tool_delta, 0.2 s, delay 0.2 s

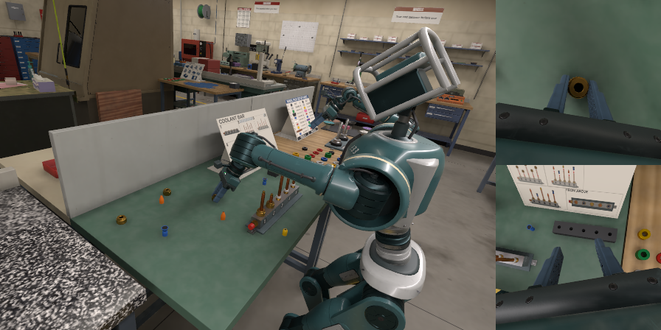R 354 322 1247, -60 79 14, 22 -1 98, 50. L -72 571 911, -48 86 -14, -28 0 96, 29. Base. Camera 586, 4 42 91, 99 -10 0

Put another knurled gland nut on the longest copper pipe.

R500500500 L532500445500500500471
